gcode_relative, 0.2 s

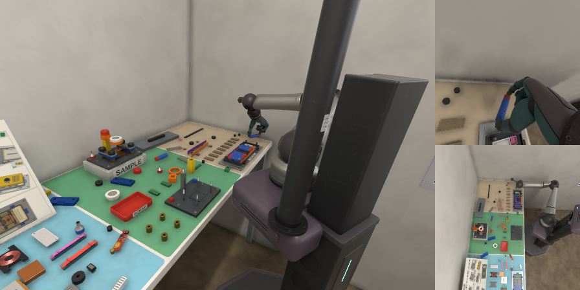R 550 -281 60, 20 0 -98, 0 -100 0, 41, tips 15 7 125, 16 82 125, 6 44 65, -10 41 58, -21 40 53. Base. Camera -301 518 487, 77 -50 -41, -52 -85 6

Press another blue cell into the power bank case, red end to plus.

G91 G1 X-5.9 Y9.1 Z7.8 A-0.1 B0.1 C8.1 S26.2
M100 (middle) 0.0 0.0 -1.5
M100 (little) -0.2 0.3 -1.1
